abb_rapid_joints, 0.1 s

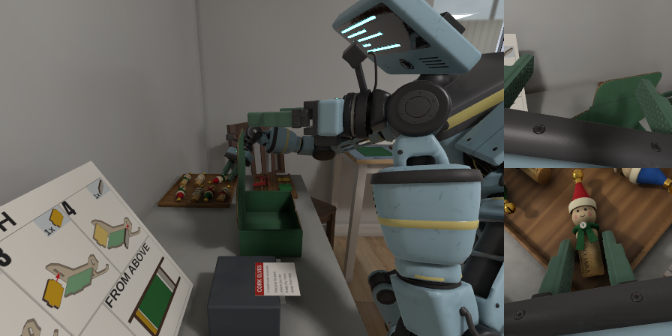R joints 89 31 -35 66 -104 70 -42, 721 -234 21, 42 58 -70, 82 -58 1, 31. L joints 72 35 7 142 -132 82 17, 509 263 330, 93 -36 -7, -37 -93 -6, 110. Torso joints 300. Base. Camera 479 718 396, 14 -93 -33, -99 -14 -2
T_ROB_R: MoveAbsJ [88.7,30.9,-34.7,66.2,-103.5,69.7,-42.0], vmax, fine, tool0;
T_ROB_R: g_MoveTo 31.3;
T_ROB_L: MoveAbsJ [71.6,35.1,6.9,142.0,-132.0,82.1,17.0], vmax, fine, tool0;
T_ROB_L: g_MoveTo 110.0;
Set_torso [300.3];
Set_base [0.0,0.0,0.0];

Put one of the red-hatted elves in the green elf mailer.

T_ROB_R: MoveAbsJ [88.5,30.9,-34.9,66.1,-103.9,69.5,-42.1], vmax, fine, tool0;
T_ROB_R: g_MoveTo 15.3;
T_ROB_L: MoveAbsJ [71.6,35.1,6.8,141.9,-132.1,82.1,16.9], vmax, fine, tool0;
